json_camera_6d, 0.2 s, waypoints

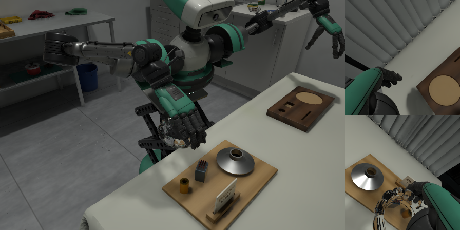R 26 43 669, 0 83 56, 73 38 -56, 96, tips 15 -17 120, 21 114 119, 4 108 125, -13 110 120, -28 103 103. L 609 -261 1004, -1 82 57, -59 -47 66, 96, tips 15 12 123, 21 -106 124, 4 -106 125, -13 -107 122, -28 -104 102. Base. Camera 1448, 1 -82 -57
{"right": {"position": [0.026, 0.043, 0.669], "rotation": [0.679, -0.413, 0.607, 0.734, 0.381, -0.562], "gripper": 0.096, "thumb": [0.015, -0.017, 0.120], "index": [0.021, 0.114, 0.119], "middle": [0.004, 0.108, 0.125], "ring": [-0.013, 0.110, 0.120], "little": [-0.028, 0.103, 0.103]}, "left": {"position": [0.609, -0.261, 1.004], "rotation": [-0.807, 0.333, -0.488, -0.591, -0.465, 0.659], "gripper": 0.096, "thumb": [0.015, 0.012, 0.123], "index": [0.021, -0.106, 0.124], "middle": [0.004, -0.106, 0.125], "ring": [-0.013, -0.107, 0.122], "little": [-0.028, -0.104, 0.102]}, "base": [0.000, 0.000, 0.000]}

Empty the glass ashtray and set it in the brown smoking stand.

{"right": {"position": [0.025, 0.041, 0.669], "rotation": [0.679, -0.411, 0.607, 0.734, 0.380, -0.563], "gripper": 0.096, "thumb": [0.011, -0.001, 0.123], "index": [0.020, 0.100, 0.124], "middle": [0.004, 0.100, 0.126], "ring": [-0.010, 0.098, 0.123], "little": [-0.028, 0.104, 0.103]}, "left": {"position": [0.609, -0.261, 1.004], "rotation": [-0.807, 0.332, -0.488, -0.591, -0.464, 0.660], "gripper": 0.096, "thumb": [0.015, 0.012, 0.123], "index": [0.021, -0.106, 0.124], "middle": [0.004, -0.106, 0.125], "ring": [-0.013, -0.107, 0.122], "little": [-0.028, -0.104, 0.102]}, "base": [-0.004, 0.029, 0.110]}
